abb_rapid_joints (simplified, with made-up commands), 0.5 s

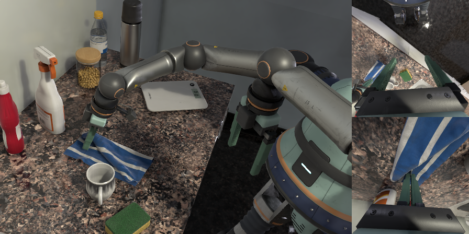R joints 80 45 -80 65 -110 76 -133, 609 -373 931, 28 -11 -95, 42 91 2, 2. L joints 122 8 -90 91 122 -94 84, 347 -27 1148, 0 0 -100, 0 100 0, 80. Torso joints 364. Camera 777 367 1684, -40 -66 -64, -90 42 13
T_ROB_R: MoveAbsJ [80.0,44.9,-80.5,65.5,-109.5,76.1,-133.3], v10, fine, tool0;
T_ROB_R: g_MoveTo 2.1;
T_ROB_L: MoveAbsJ [122.3,8.1,-90.3,90.9,122.1,-93.5,83.8], v10, fine, tool0;
T_ROB_L: g_MoveTo 80.0;
Set_torso [363.9];

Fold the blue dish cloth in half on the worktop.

T_ROB_R: MoveAbsJ [81.8,44.4,-80.0,64.9,-109.0,78.1,-133.9], v40, fine, tool0;
T_ROB_R: g_MoveTo 3.0;
